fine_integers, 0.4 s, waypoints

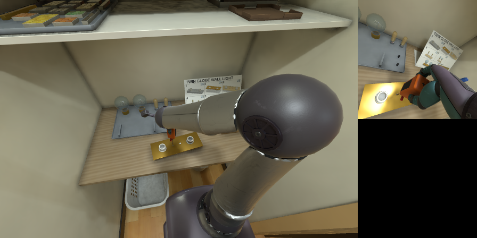R 444 111 1054, -1 3 -100, 91 -42 -2, 36, tips 18 20 124, 24 71 125, 7 72 125, -10 43 56, -22 42 51. Base. Camera 19 142 1613, 65 -10 -75, -15 -99 0
44395,11094,105389,-26246,-16749,-86,3637,1819,2013,12437,2360,7122,12519,676,7176,12527,-1012,4348,5563,-2199,4227,5109,0,0,0

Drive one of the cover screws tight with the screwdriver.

44555,11176,106156,-26048,-17094,-79,2138,2809,5114,11489,2148,5674,12136,458,5766,12045,-1021,4352,5547,-2158,4224,5114,9,0,2
